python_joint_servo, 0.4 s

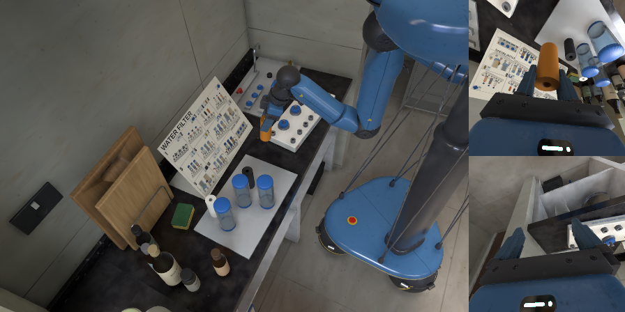R joints -26 -17 126 0 -92 0, 355 -82 912, 27 13 -95, -43 90 0, 94. L joints 51 -6 140 -3 -111 6, 281 487 1036, 20 33 -92, -86 52 1, 41. Torso joints 751. Base. Camera -513 856 1988, 59 -17 -79, -44 -89 -13
right.servo_j([-0.454, -0.304, 2.206, -0.003, -1.599, 0.004])
right.gripper.move(0.094)
left.servo_j([0.898, -0.111, 2.442, -0.059, -1.937, 0.098])
left.gripper.move(0.041)
torso.move(0.751)
base.move(0.000, 0.000, 0.000)

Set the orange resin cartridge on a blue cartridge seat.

right.servo_j([-0.453, -0.305, 2.207, -0.002, -1.599, 0.003])
left.servo_j([0.538, -0.127, 2.415, -0.158, -1.923, 0.314])
left.gripper.move(0.031)
